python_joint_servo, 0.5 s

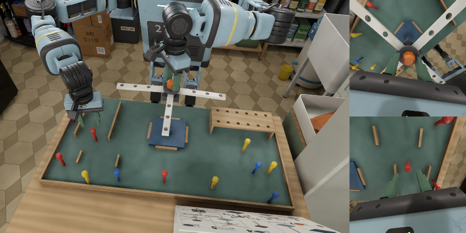R joints 111 43 -101 87 -87 82 29, 543 -268 967, 0 0 -100, 26 -97 0, 42. L joints 123 12 -88 86 -76 96 -165, 471 7 1127, 0 0 -100, -86 -51 0, 40. Torso joints 470. Base. Camera 1061 30 1630, -66 -1 -75, -8 99 7
right.servo_j([1.946, 0.747, -1.764, 1.520, -1.517, 1.424, 0.500])
right.gripper.move(0.042)
left.servo_j([2.143, 0.212, -1.537, 1.494, -1.330, 1.676, -2.881])
left.gripper.move(0.040)
torso.move(0.470)
base.move(0.000, 0.000, 0.000)

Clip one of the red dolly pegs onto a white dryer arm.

left.servo_j([2.163, 0.210, -1.563, 1.491, -1.310, 1.658, -2.426])
